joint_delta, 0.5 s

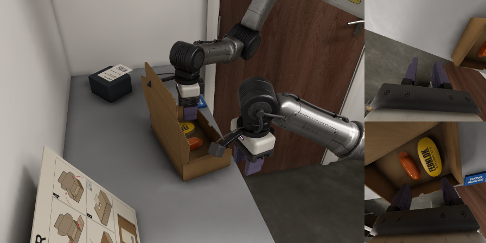R joints 22 0 -32 90 12 -108 43, 475 -44 115, 0 0 -100, -15 -99 0, 66. L joints 13 20 -16 110 25 -115 28, 435 249 152, 0 1 -100, 9 -100 -1, 34. Torso joints 591. Base. Camera 743 689 686, -25 -74 -62, -94 33 -1

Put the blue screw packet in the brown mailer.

R467540653582476432687505 L500500500500500500500500
